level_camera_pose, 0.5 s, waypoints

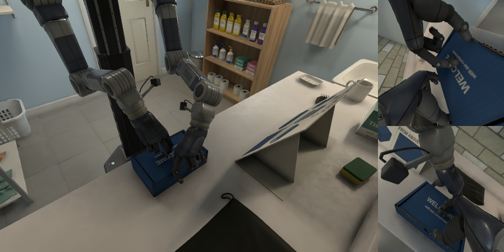R -85 479 448, 3 99 16, 73 9 -68, 38, tips 15 22 124, 24 75 125, 6 75 124, -10 40 65, -22 39 59. L 22 505 376, 25 93 -28, 74 0 67, 91, tips 15 7 124, 25 -99 125, 7 -100 125, -10 -40 66, -21 -39 59. Base. Camera 559, 2 66 76, 100 -2 0
R479620362503599516573509432038t500500500i500500500m500500500r500500500l500500500 L505626344525593472574500567091t500500500i500500500m500500500r500500500l500500500 B500500500

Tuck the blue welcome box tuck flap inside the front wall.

R478618362502598517573510432054t500487501i500509501m500511503r500500501l500500501 L506624344525593472574500567096t500504499i500497501m500496500l500500499
